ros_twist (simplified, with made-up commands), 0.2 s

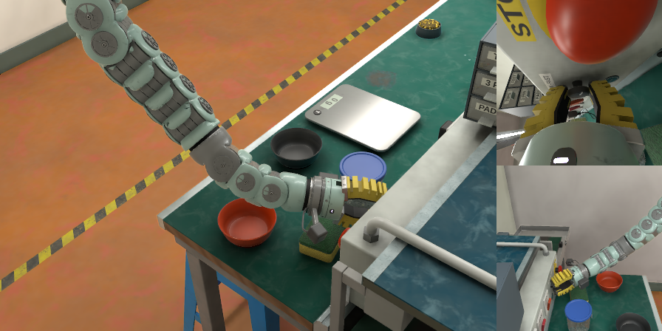R 514 399 850, 32 93 -17, 8 -21 -97, 29. Camera 1172 78 1586, -74 12 -66, 21 98 -7

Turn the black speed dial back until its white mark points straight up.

twist: {linear: {x: 0.003, y: -0.002, z: -0.011}, angular: {x: -0.57, y: -0.43, z: -0.05}}
gripper: {position: 0.002}
